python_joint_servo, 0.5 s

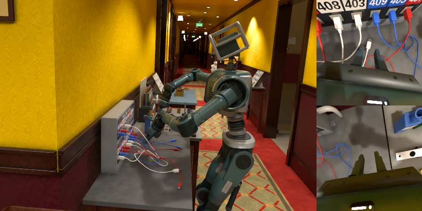R joints 98 62 -112 119 68 -65 62, 459 -266 160, 34 0 -94, 0 -100 0, 29. L joints 56 38 -81 108 34 -63 53, 499 84 79, 53 -23 -82, -40 -92 0, 29. Torso joints 443. Base. Camera 287 1739 645, 8 -98 -20, -99 -9 4
right.servo_j([1.713, 1.089, -1.956, 2.072, 1.183, -1.134, 1.084])
right.gripper.move(0.029)
left.servo_j([0.977, 0.659, -1.409, 1.882, 0.591, -1.103, 0.922])
left.gripper.move(0.029)
torso.move(0.443)
base.move(0.000, 0.000, 0.000)

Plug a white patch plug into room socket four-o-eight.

right.servo_j([1.713, 1.089, -1.956, 2.071, 1.184, -1.134, 1.084])
left.servo_j([0.959, 0.643, -1.416, 1.840, 0.576, -1.071, 0.909])
